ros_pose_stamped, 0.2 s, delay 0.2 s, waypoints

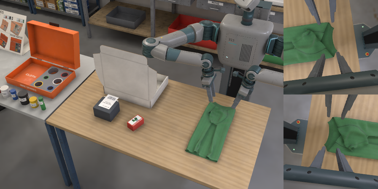R 410 -64 862, 0 24 -97, 100 0 0, 40. L 411 76 861, 0 -24 -97, -100 0 0, 42. Base. Camera 1888 244 2183, -66 -36 -66, -45 89 -3
right_pose: {position: {x: 0.4104, y: -0.0642, z: 0.8617}, orientation: {x: -0.701, y: -0.702, z: -0.087, w: 0.086}}
right_gripper: {position: 0.0403}
left_pose: {position: {x: 0.4106, y: 0.0762, z: 0.8610}, orientation: {x: 0.701, y: -0.702, z: 0.086, w: 0.087}}
left_gripper: {position: 0.0425}
base: {forward: 0.0000, left: 0.0000, turn_left: 0.000}

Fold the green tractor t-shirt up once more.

right_pose: {position: {x: 0.4149, y: -0.0619, z: 0.8417}, orientation: {x: -0.697, y: -0.708, z: -0.085, w: 0.082}}
left_pose: {position: {x: 0.4173, y: 0.0740, z: 0.8410}, orientation: {x: 0.696, y: -0.708, z: 0.084, w: 0.085}}
left_gripper: {position: 0.0395}
base: {forward: -0.0007, left: 0.0000, turn_left: 0.000}
